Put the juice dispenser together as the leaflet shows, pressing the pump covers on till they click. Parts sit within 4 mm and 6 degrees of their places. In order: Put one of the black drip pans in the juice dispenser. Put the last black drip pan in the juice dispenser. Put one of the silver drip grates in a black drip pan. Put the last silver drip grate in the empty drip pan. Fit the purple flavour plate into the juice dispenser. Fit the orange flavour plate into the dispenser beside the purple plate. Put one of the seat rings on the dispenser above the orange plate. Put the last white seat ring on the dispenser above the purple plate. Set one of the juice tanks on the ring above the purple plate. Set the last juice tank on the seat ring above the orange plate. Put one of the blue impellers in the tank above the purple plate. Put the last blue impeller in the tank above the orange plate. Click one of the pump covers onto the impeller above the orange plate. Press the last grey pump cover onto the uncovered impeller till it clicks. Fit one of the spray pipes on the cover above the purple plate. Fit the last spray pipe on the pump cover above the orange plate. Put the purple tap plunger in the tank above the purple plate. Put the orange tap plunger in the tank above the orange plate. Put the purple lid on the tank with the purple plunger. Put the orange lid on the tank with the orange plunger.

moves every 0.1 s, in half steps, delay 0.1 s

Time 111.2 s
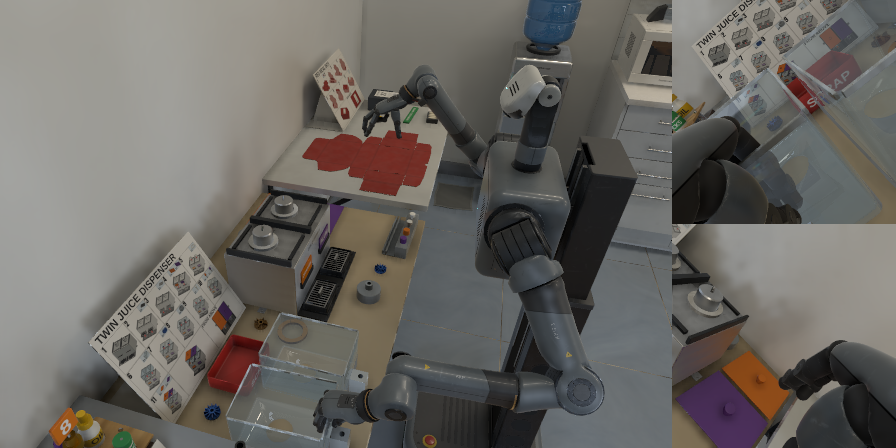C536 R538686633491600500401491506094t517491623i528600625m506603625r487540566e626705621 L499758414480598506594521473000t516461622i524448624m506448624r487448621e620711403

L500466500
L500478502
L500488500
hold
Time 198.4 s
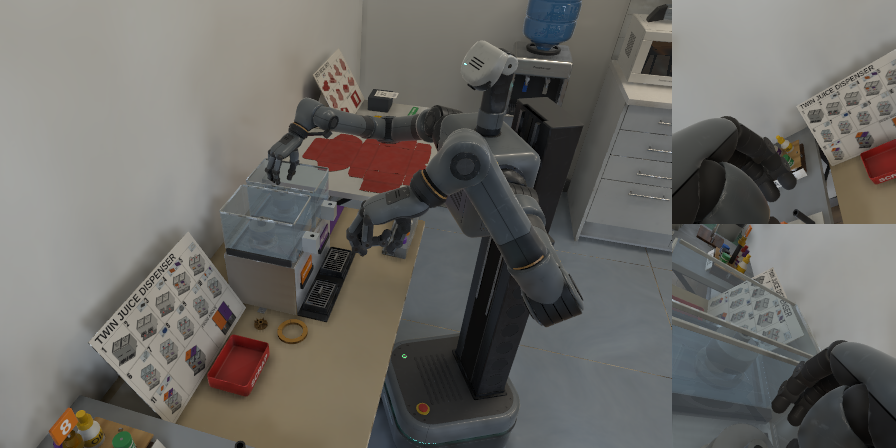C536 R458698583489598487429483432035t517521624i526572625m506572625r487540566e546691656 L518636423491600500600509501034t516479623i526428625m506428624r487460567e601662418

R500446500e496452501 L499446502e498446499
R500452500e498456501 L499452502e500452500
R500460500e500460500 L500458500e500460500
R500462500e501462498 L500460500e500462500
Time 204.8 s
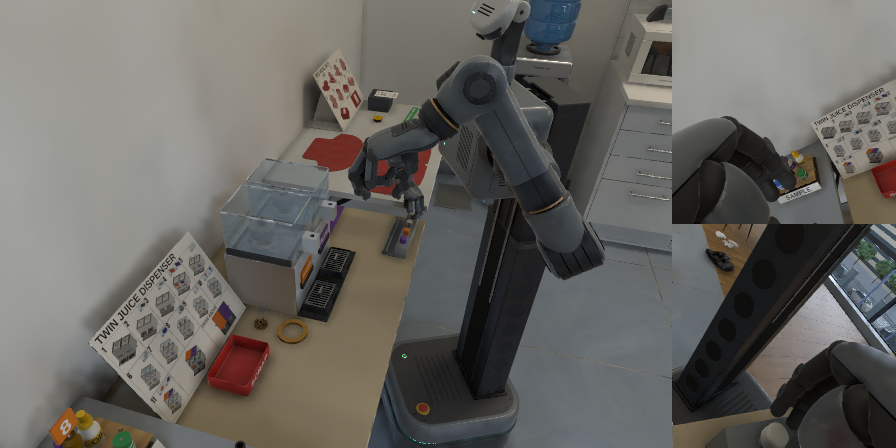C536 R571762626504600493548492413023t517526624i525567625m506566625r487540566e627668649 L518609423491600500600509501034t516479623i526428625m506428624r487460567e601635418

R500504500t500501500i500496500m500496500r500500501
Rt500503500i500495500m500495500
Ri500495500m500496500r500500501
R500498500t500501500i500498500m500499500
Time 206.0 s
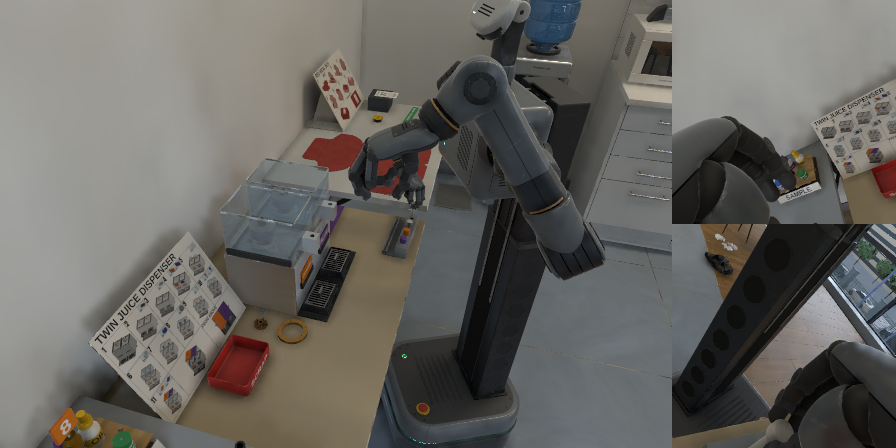C536 R571750626504600494548493413013t517531623i525561625m506560625r487540561e630662650 L518609423491600500600509501034t516479623i526428625m506428624r487460567e601635418

hold
Ri499493497r500501498
R498498501
R482488499500502500500
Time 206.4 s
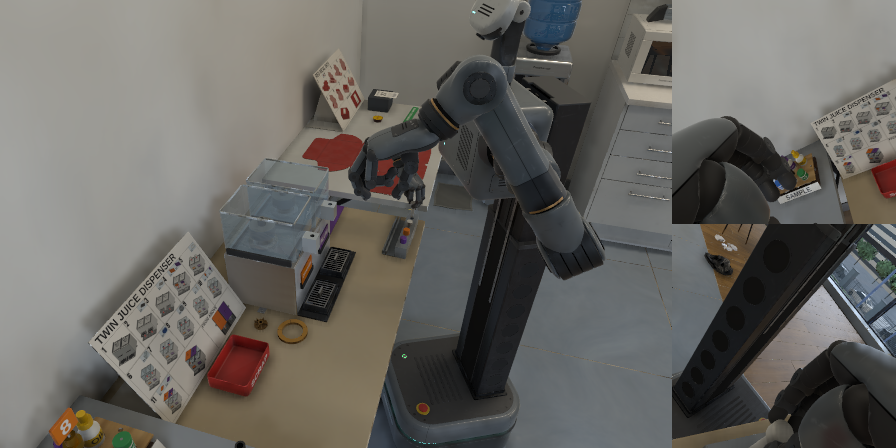C536 R571750626504600494548493413013t517530623i525561625m506560625r487541558e630662650 L518609423491600500600509501034t516479623i526428625m506428624r487460567e601635418

R463474498500504500500r500501499
R445458498501508498500
R432444498501512498500
R424434498500516500500
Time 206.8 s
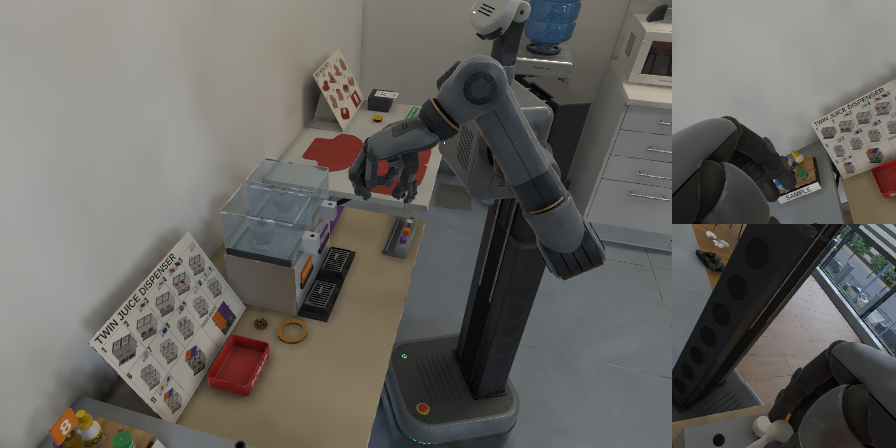C536 R559741626504600494543493410013t517530623i525561624m506560625r487542557e625664653 L518609423491600500600509501034t516479623i526428625m506428624r487460567e601635418

R421428500500522500500t502516495m500493497r500501499
R421426500500526500500t502517494i499492497
R421424500500528500500t502519494i499490497m500492496
R423424500498528499500m500491496
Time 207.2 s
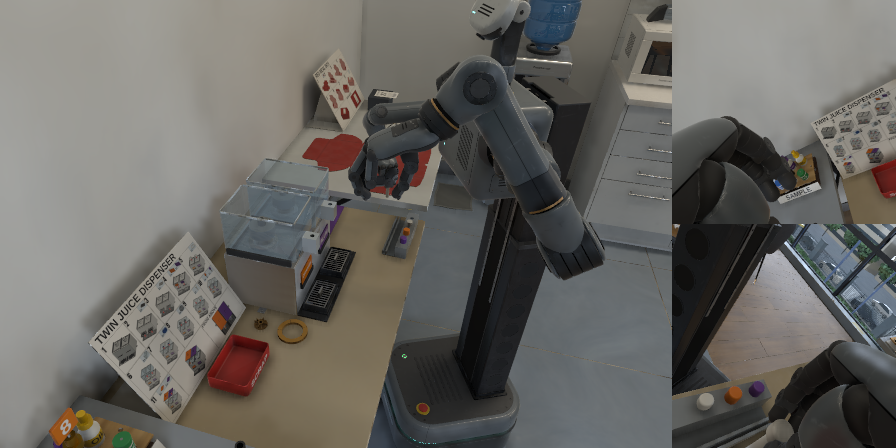C536 R541725625503600494525493404013t517531623i525561624m506560625r486543556e617668656 L518609423491600500600509501034t516479623i526428625m506428624r487460567e601635418

R422424498498530499500
R422424498500532500500
R422424496500532500500
R423426492500532500500
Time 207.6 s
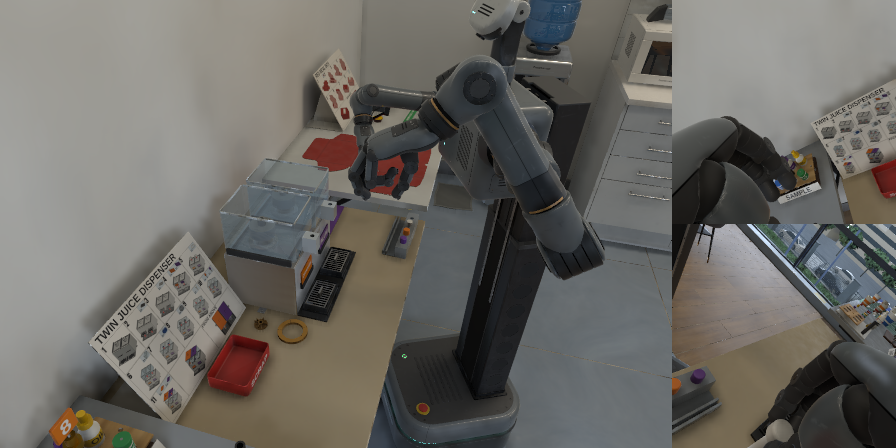C536 R526710625502600493505493400013t517531623i525561625m506560624r486543556e609670658 L518609423491600500600509501034t516479623i526428625m506428624r487460567e601635418

R422426489499534502500t502516495i499492497m500493497
R421428487499534502500t502518494i499491497m500492496
R420432483500534500500t502516495i499492497m500493497
R417434478500532500500t502518494i499491497m500492496
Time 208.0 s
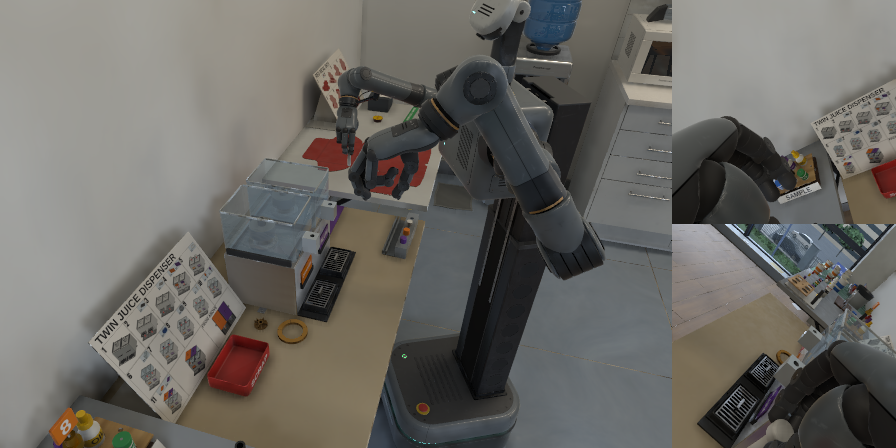C536 R509694622500600493480493402013t517531623i525561625m506560624r486543556e596670662 L518609423491600500600509501034t516479623i526428625m506428624r487460567e601635418

R414438473498532499500i499490497
R414442464499532502500
R414448458499530502500
R414458452499528502500
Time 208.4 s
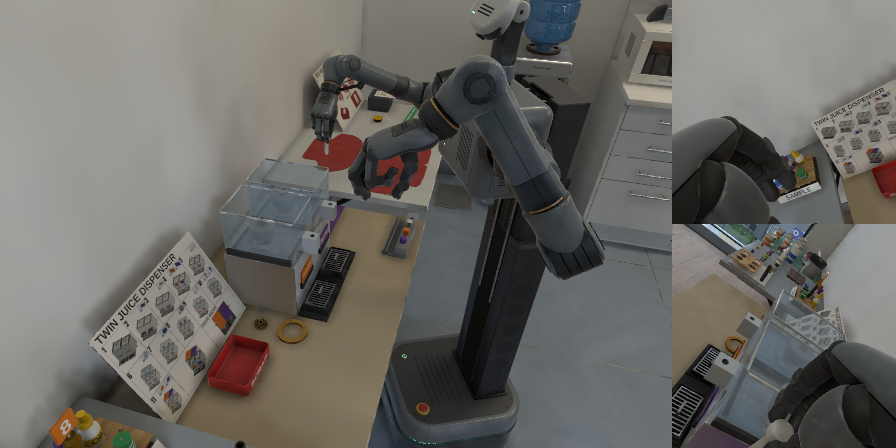C536 R490680616499600493457493410013t517531623i525561625m506560624r486543556e579666665 L518609423491600500600509501034t516479623i526428625m506428624r487460567e601635418

R414468444499526502500
R416482436499526502500
R420498429499524502500
R432524424499522502500e433506472
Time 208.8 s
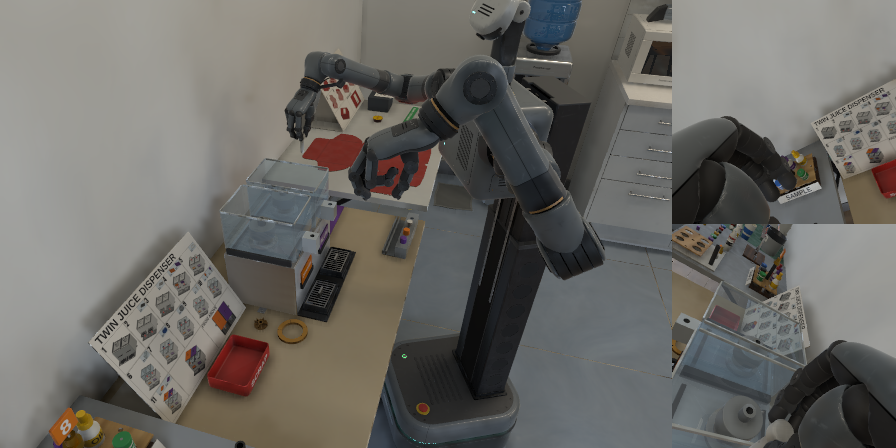C536 R470674603498600493440493421013t517531623i525561625m506560624r486543556e561659665 L518609423491600500600509501034t516479623i526428625m506428624r487460567e601635418

R446546423499520502500e447524465
R462564432499516502500
R477572446499510502500
R489564466499506502500
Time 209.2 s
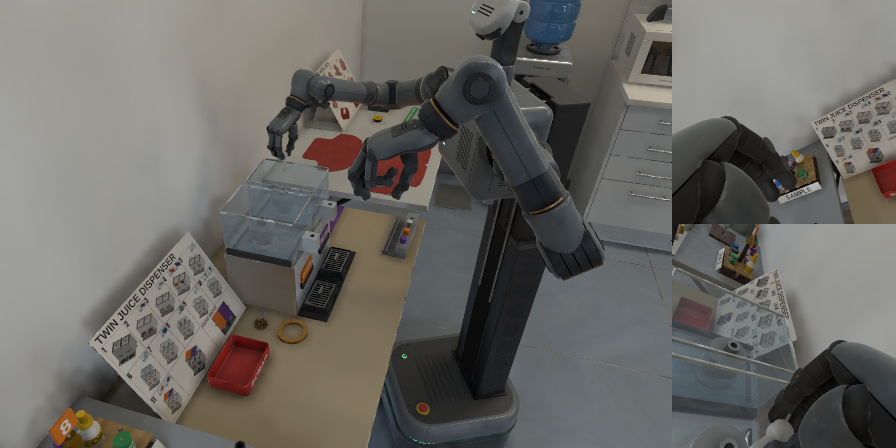C536 R459684587497600494429493429013t517531623i525561625m506560624r486543556e548662658 L518609423491600500600509501034t516479623i526428625m506428624r487460567e601635418

R493548481
R498528493t502516495i499492497m500493497
Rt502513496i499493498m500495498
hold
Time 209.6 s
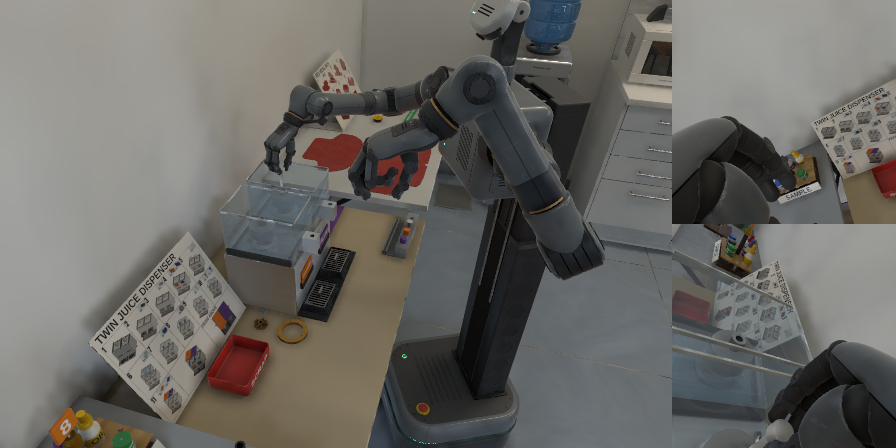C536 R458693584496600494428493431013t517531623i525561625m506560624r486543556e547667655 L518609423491600500600509501034t516479623i526428625m506428624r487460567e601635418

hold
R501506498
R501514496
R502514499
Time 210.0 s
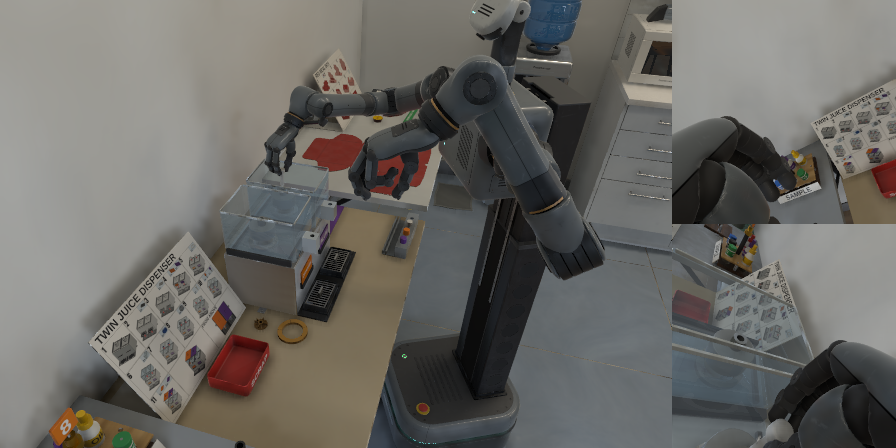C536 R458694583496600493428493431013t517531623i525561625m506560624r486543556e548667654 L518609423491600500600509501034t516479623i526428625m506428624r487460567e601635418

R502512501
R500510500
R500510500
hold
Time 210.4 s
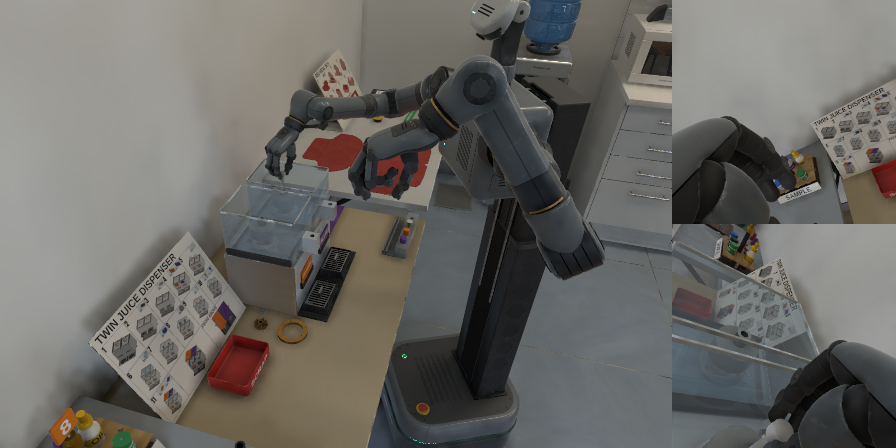C536 R458696583496600494428493431013t517531623i525561625m506560624r486543556e548668654 L518609423491600500600509501034t516479623i526428625m506428624r487460567e601635418

hold
hold
R500508500501500498500
R500518500
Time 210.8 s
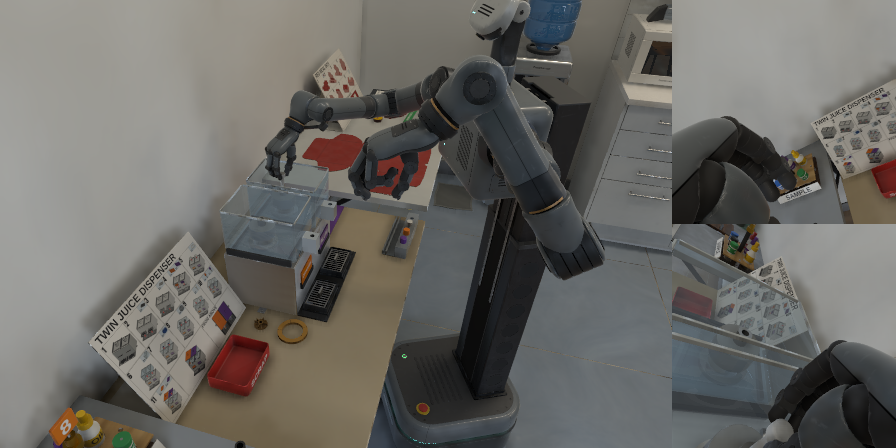C536 R458697583497600494428493431013t517531623i525561625m506560624r486543556e548668654 L518609423491600500600509501034t516479623i526428625m506428624r487460567e601635418

R500518500
R500514500
hold
R502502501
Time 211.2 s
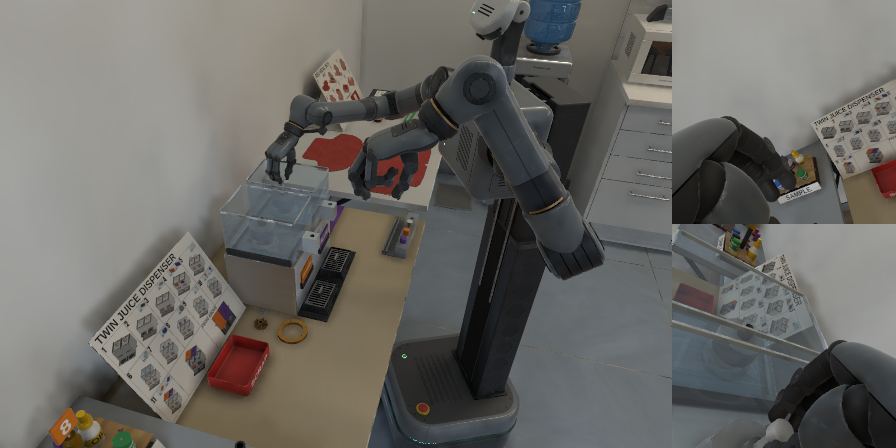C536 R458700583497600494428493431013t517531623i525561625m506560624r486543556e549669654 L518609423491600500600509501034t516479623i526428625m506428624r487460567e601635418

Rt502515496i499491497m500493497
Rt502514496i499492497m500494497
Rt501511497i500493498m500495498
Rt500504499i500498500m500498500
R500500500t500499500i500501500m500501500
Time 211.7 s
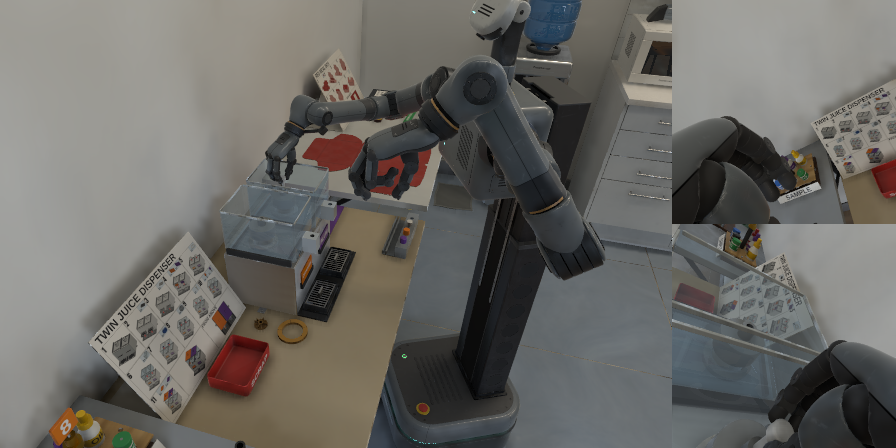C536 R458700583497600494428493431013t517531623i525561625m506560624r486543556e549669654 L518609423491600500600509501034t516479623i526428625m506428624r487460567e601635418

Rt500499500i500501500m500501500
Rt500499500i500502500m500502500
Rt500498500i500503500m500503500
Rt500494500i501507500m500508500r500499502
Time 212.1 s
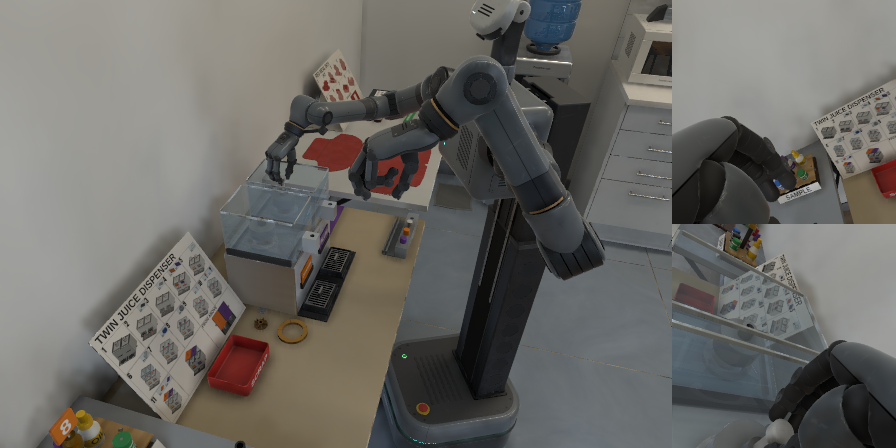C536 R458700583497600494428493431017t517529623i525564625m506562625r486543556e549669654 L518609423491600500600509501034t516479623i526428625m506428624r487460567e601635418

Rt500493500i501507500m500508500r500499505
Rt500496500r500499505
Rr500499505
R500494500r500499505
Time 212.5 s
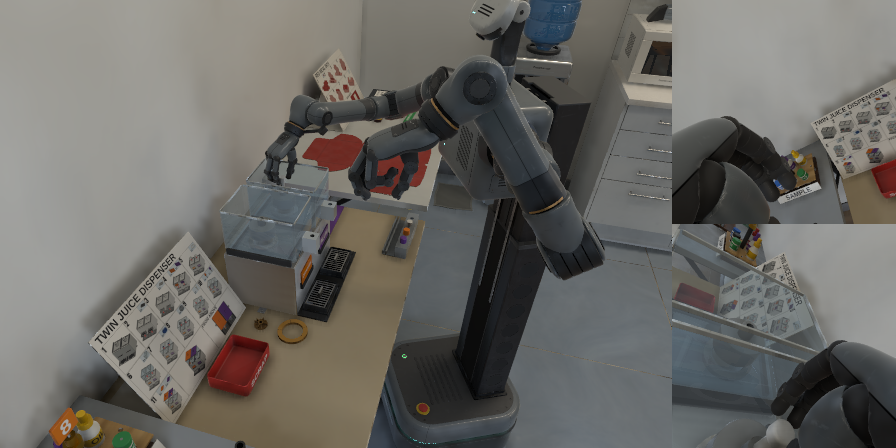C536 R458700583497600494428494431031t517523623i526571625m506570625r487542561e549669654 L518609423491600500600509501034t516479623i526428625m506428624r487460567e601635418

R500480500r500499504
R503462503t500499500i500501500m500502500r500499503
R509448513500496500500
R521442529500488500500m500501500
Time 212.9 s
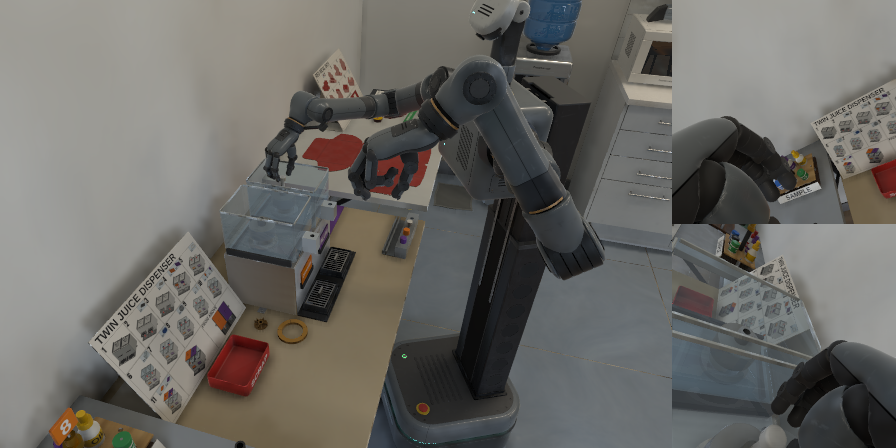C536 R459694584497600494429493430032t517523623i526571625m506572625r487540566e548666655 L518609423491600500600509501034t516479623i526428625m506428624r487460567e601635418

R541446546500478500500t500499500
R560458562500472500500
R573480565500468500500
R582502564500466500500
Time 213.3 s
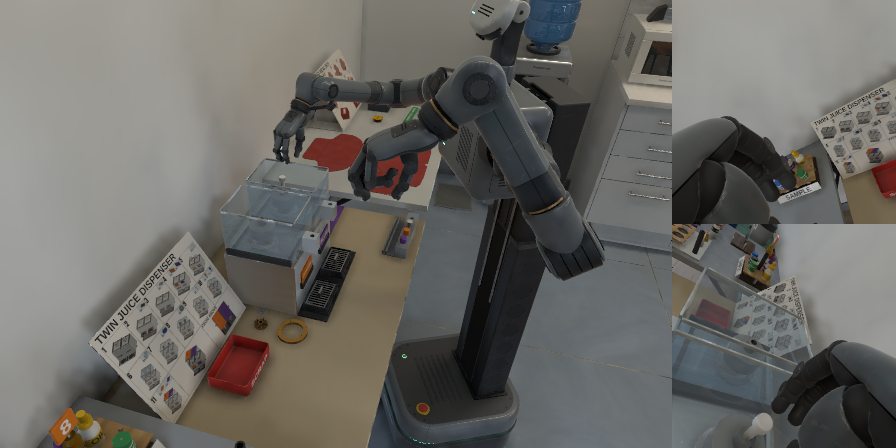C536 R469684595497600493442493419034t517522623i526572625m506572625r487540566e559660664 L518609423491600500600509501034t516479623i526428625m506428624r487460567e601635418

R584520558500466500500
R583534553501468498500
R583544547501470498500
R584552543501468498500
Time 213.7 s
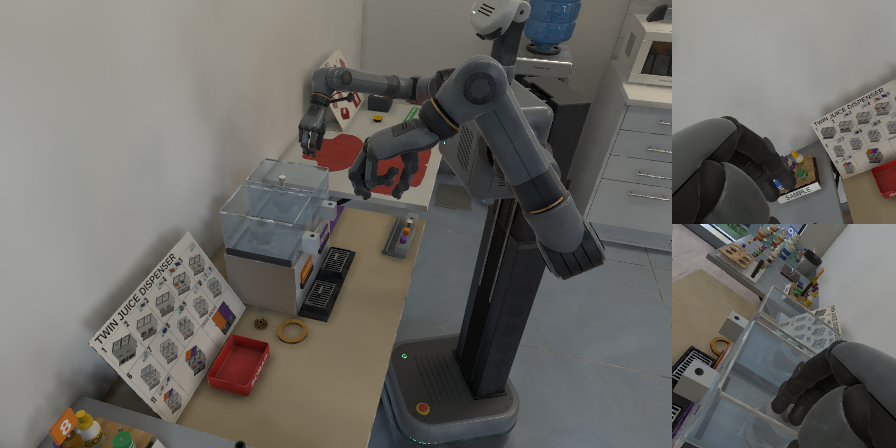C536 R485688606498600493460492409034t517522623i526572625m506572625r487540566e572661666 L518609423491600500600509501034t516479623i526428625m506428624r487460567e601635418

R580558540501470498500
R579562536501472498500
R578568532501472498500
R576572527500472500500
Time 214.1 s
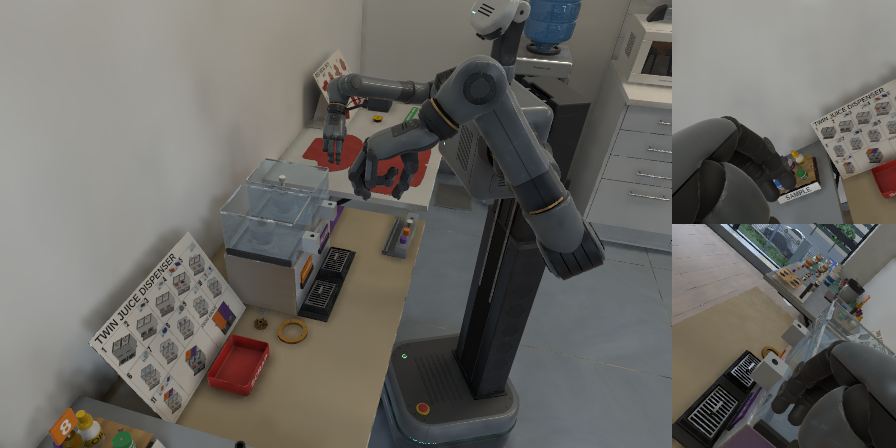C536 R503700614500600492482492402034t517522623i526572625m506572625r487540566e588665666 L518609423491600500600509501034t516479623i526428625m506428624r487460567e601635418

R573572522502472501500
R572574515502472499500
R572576511501474498500
R573576505500476500500
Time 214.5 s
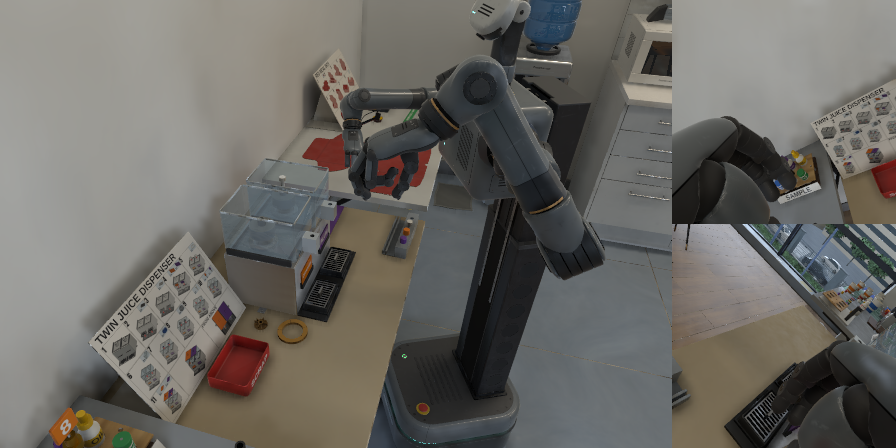C536 R519716619501600493503493400034t517522623i526572625m506572625r487540566e601666663 L518609423491600500600509501034t516479623i526428625m506428624r487460567e601635418

R575572499500476500500
R576570496501476498500
R579568492501476498500
R582564489500476500500
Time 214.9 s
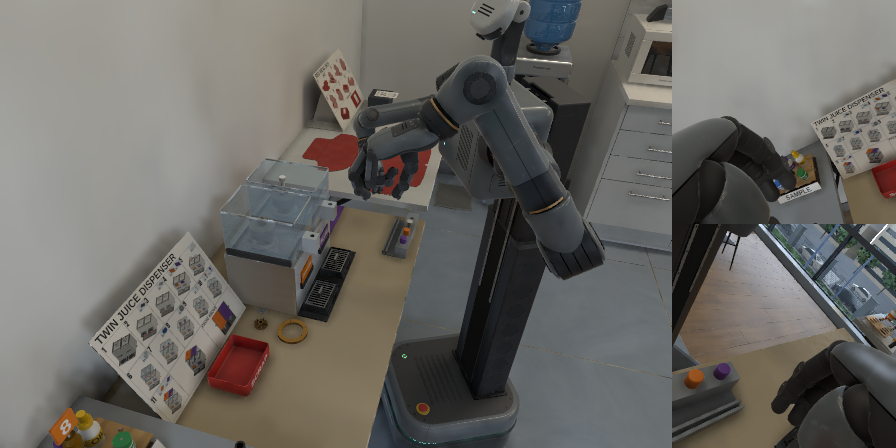C536 R538734619503600493524492403034t517522623i526572625m506572625r487540566e612665660 L519609423491600500600509501034t516479623i526428625m506428624r487460567e601635418

R583560485500478500500
R583556485500478500500
R578548486500480500500
R568540485500484500500
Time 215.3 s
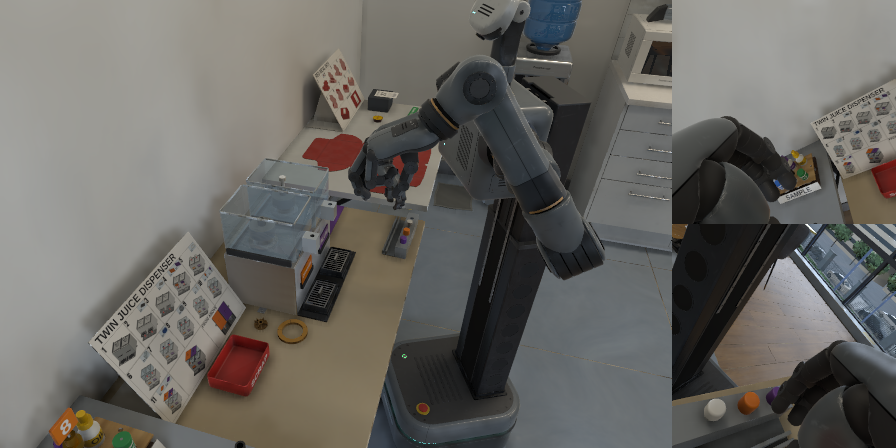C536 R554746617504600493538492408034t517522623i526572625m506572625r487540566e617663658 L518609423491600500600509501034t516479623i526428625m506428624r487460567e601635418

R551530489502488501500
R533518494502492501500
R515508498500496500500
R504502499
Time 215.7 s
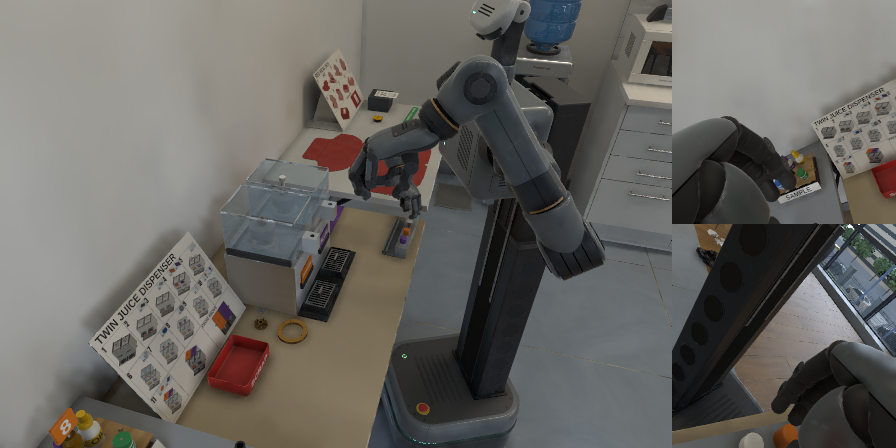C536 R567753614504600494548493412034t517522623i526572625m506572625r487540566e621661657 L518609423491600500600509501034t516479623i526428625m506428624r487460567e601635418

hold
hold
R499512502
R499526502
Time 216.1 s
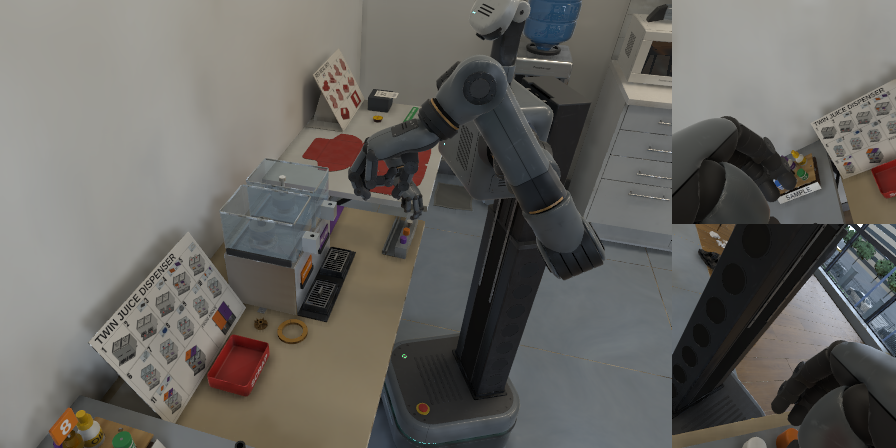C536 R567754614504600493548492412034t517522623i526572625m506572625r487540566e621661657 L518609423491600500600509501034t516479623i526428625m506428624r487460567e601635418

R500534500
R500534500t500502500i500495499m500497500
R500530500t500508500i499490499m500491500
R500524500t500507500i500496500m500494500
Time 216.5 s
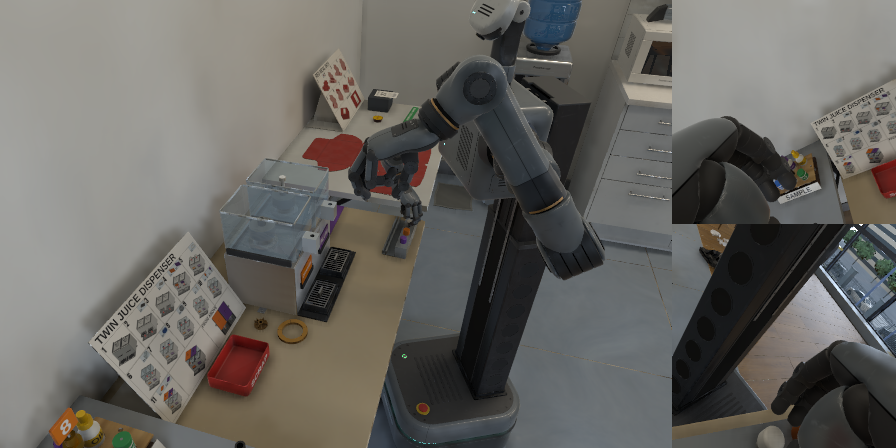C536 R567760614504600493548492412031t517523623i526569625m506570625r487540566e620664656 L518609423491600500600509501034t516479623i526428625m506428624r487460567e601635418

R500514500t501505499i500498500m500498499
Rt500499500i500499500m500498500
Rt500502500i500495500m500495500
Rm500496500
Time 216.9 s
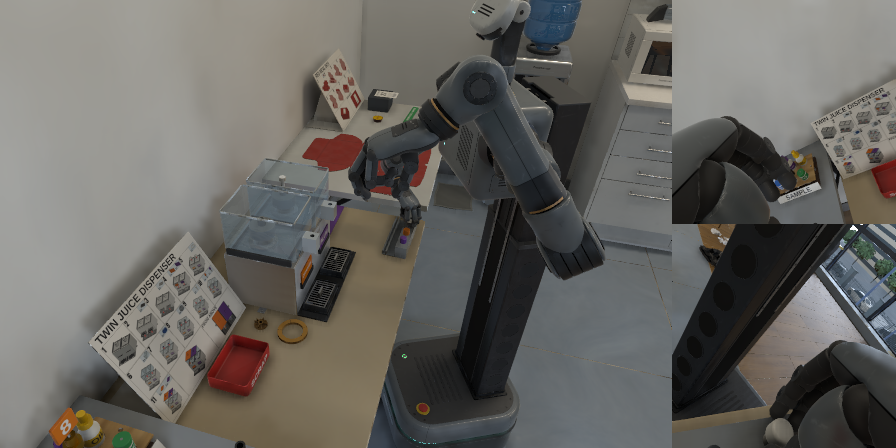C536 R567763614504600493548492412020t517528623i525565625m506565624r487540566e618666656 L518609423491600500600509501034t516479623i526428625m506428624r487460567e601635418

Rt500504500m500496500
R500492500i500498499m500499499
R500480500t501509497i500495498m500496498r500500498
R500466500t501513496i499493497m500495497r500500497
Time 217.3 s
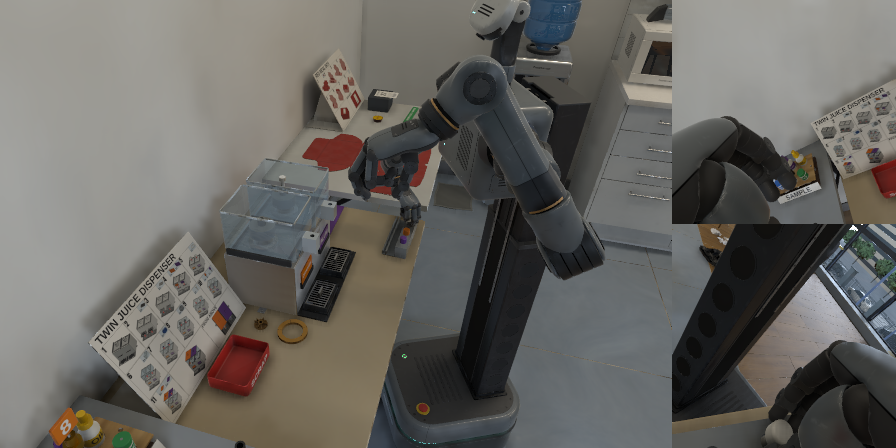C536 R567761614504600494548493412015t517530623i525562624m506561624r487540566e619665656 L518609423491600500600509501034t516479623i526428625m506428624r487460567e601635418

R502456501m500495498
R500456500i499493498m500495498r500500497
R500464500r500500497
R500476500
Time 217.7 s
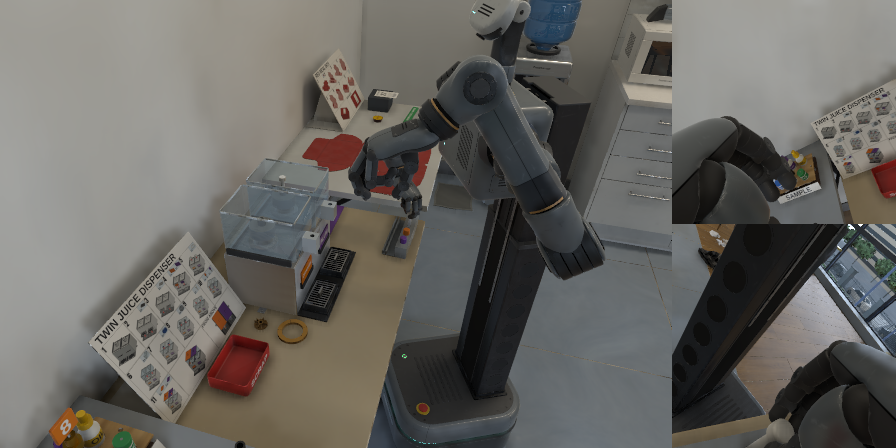C536 R567752614504600494548493412014t516531623i525562624m506560624r487540562e621660658 L519609423491600500600509501034t516479623i526428625m506428624r487460567e601635418

R500488500t502512497r500500497
hold
hold
R484490500m500495499r500501498
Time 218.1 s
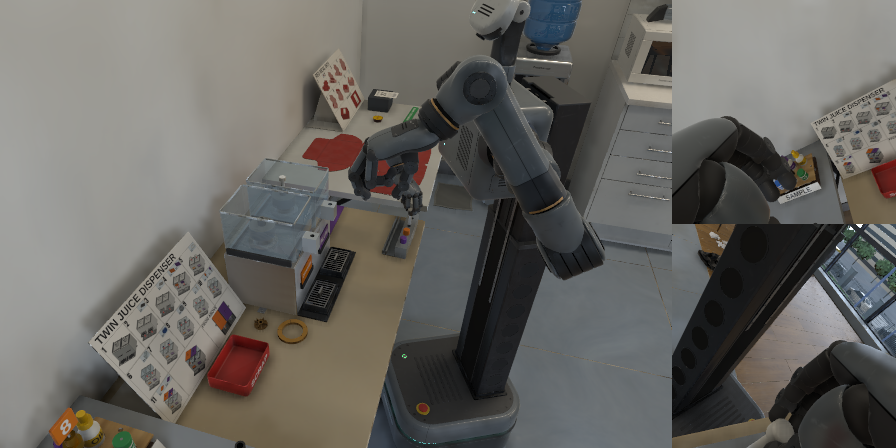C536 R567750614504600493548492412014t517531623i525562624m506560624r487540559e622659658 L518609423491600500600509501034t516479623i526428625m506428624r487460567e601635418

R466474497
R450460495
R438452494m500495498r500501499
R426440490
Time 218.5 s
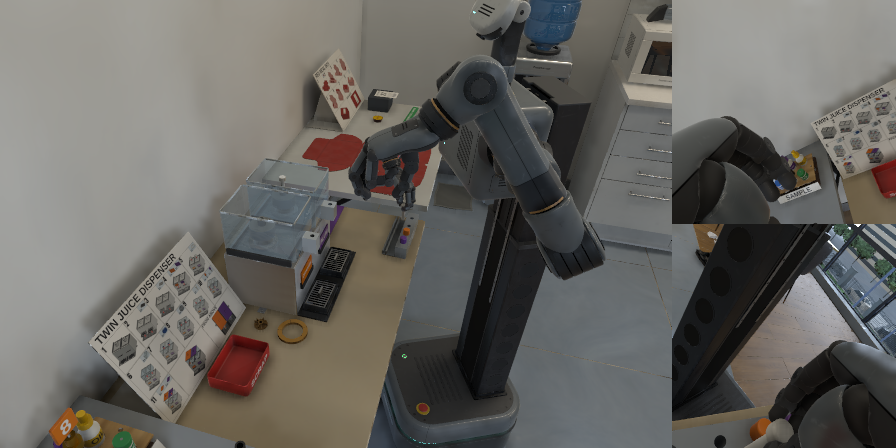C536 R556742613504600494548493412014t517531623i525562624m506560624r487541557e616661660 L518609423491600500600509501034t516479623i526428625m506428624r487460567e601635418

R423432487500502500500
R426428484i499492498r500501499e448520509
R427426478500504500500t502515495i499491497m500494497
R430424475500504500500t502513497i499492498m500495498
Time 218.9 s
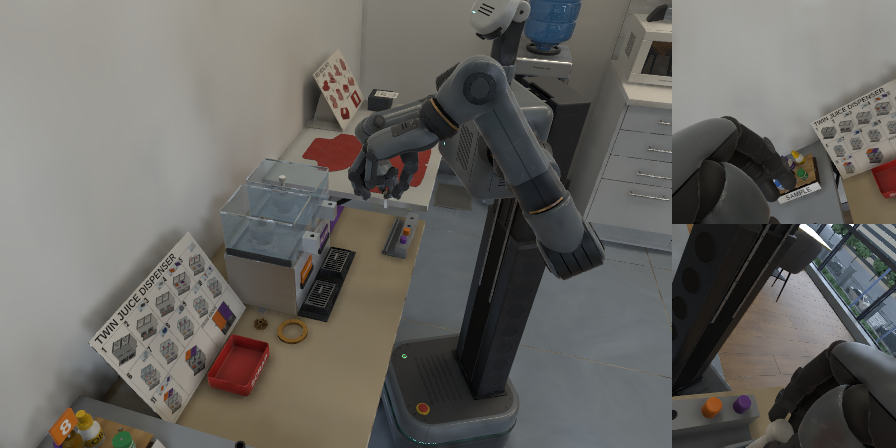C536 R539726610504600494546493412013t517531623i525561624m506560624r486543556e604665663 L518609423491600500600509501034t516479623i526428625m506428624r487460567e601635418

R433422474500504500500t502515495m500494497
R436420468500506500500t502517495i499491497m500493497
R441420463500508500500t502518494i499490496
R444420460498510499500t502515495i499491497m500494498
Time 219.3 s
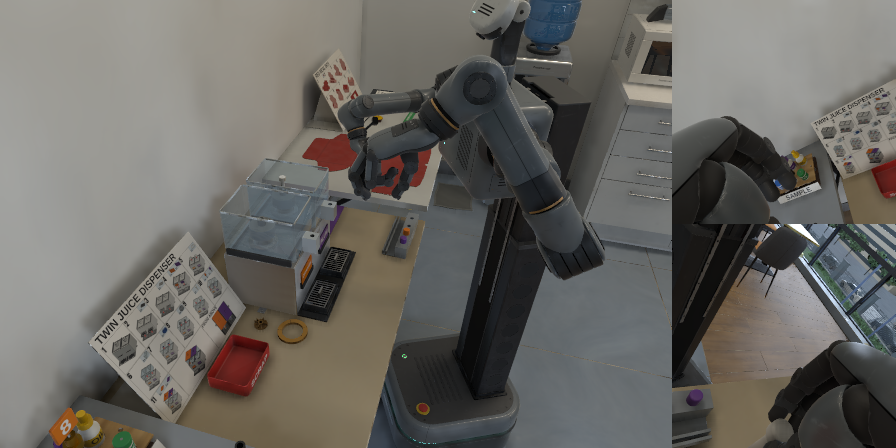C536 R527711604504600494543493410013t517531623i525561625m506560624r486543556e592666664 L518609423491600500600509501034t516479623i526428625m506428624r487460567e601635418

R447420457498510499500t502517494i499490497m500493497
R449420451500512500500
R448422447500514500500
R447428442500518500500
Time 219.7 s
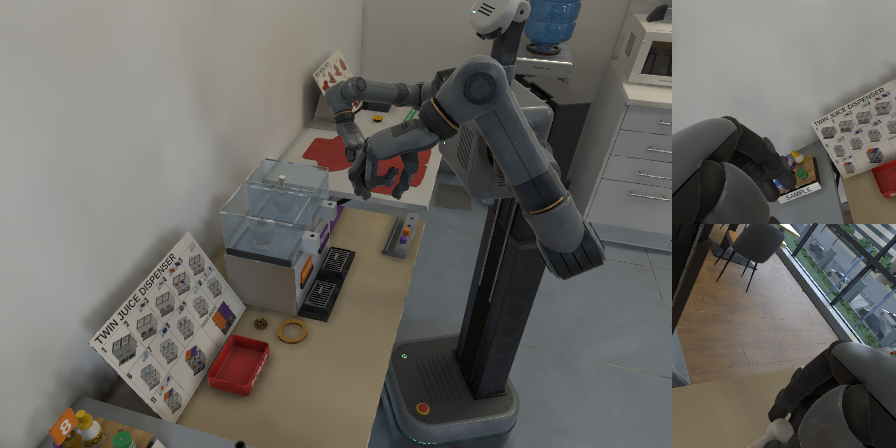C536 R515693594503600494535493407013t517531623i525562625m506560624r486543556e576666665 L518609423491600500600509501034t516479623i526428625m506428624r487460567e601635418

R446434440498520501500
R442440437498522501500
R437448435500524500500
R429456433500528500500
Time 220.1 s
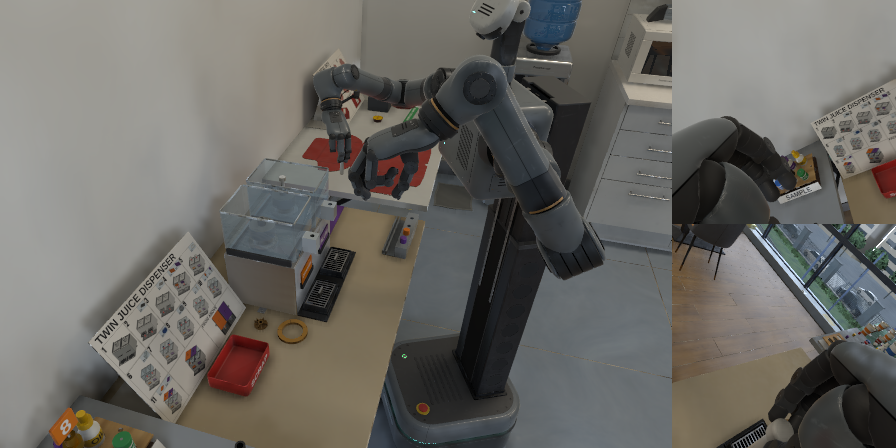C536 R502679580503600494520493402013t517531623i525562625m506560624r486543556e558663662 L518609423491600500600509501034t516479623i526428625m506428624r487460567e601635418

R423468432499532502500
R419480433499534502500
R418488436499534502500
R417498438498536501500
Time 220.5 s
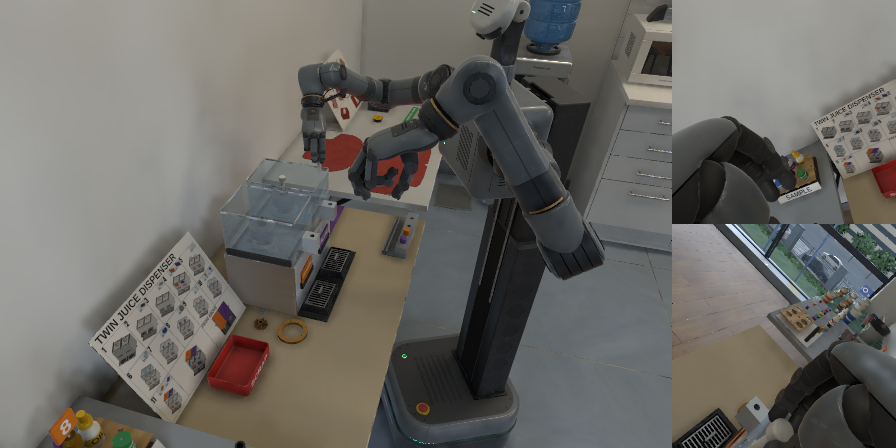C536 R483672564502600495493495400013t517531623i525562625m506560624r486543556e536659651 L518609423491600500600509501034t516479623i526428625m506428624r487460567e601635418

R419506441498538501500
R421514446499538502500
R426520453501538502500
R430526458499538502500
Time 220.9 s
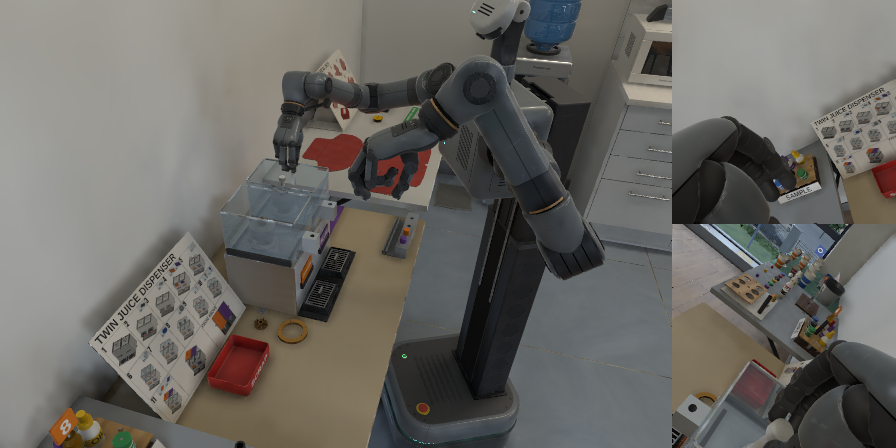C536 R466674552500600495466495406013t517531623i525562625m506560624r486543556e526659640 L518609423491600500600509501034t516479623i526428625m506428624r487460567e601635418

R437532464499538502500
R444540470499536502500
R450546476501536502500
R459552485502534501500
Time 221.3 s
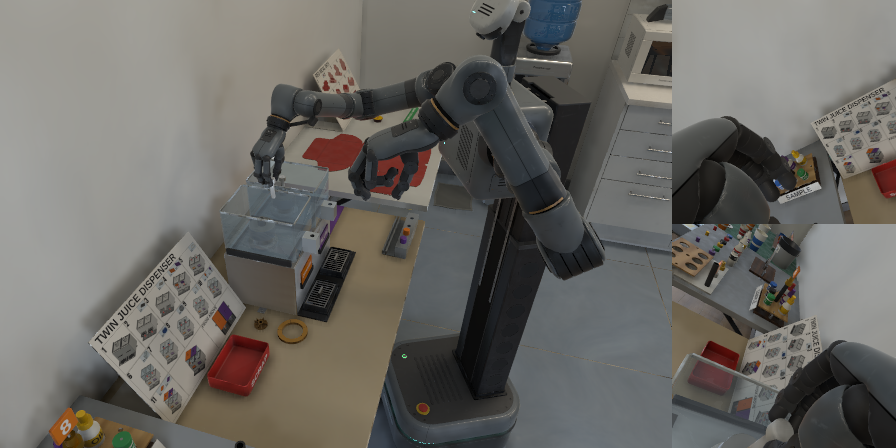C536 R454680545499600495444495417013t517531623i525562625m506560624r486543556e523661634 L518609423491600500600509501034t516479623i526428625m506428624r487460567e601635418

R465554491500530500500
R474552495499522502500
R482542497499512502500
R492524500t501513496i499491497m500494498
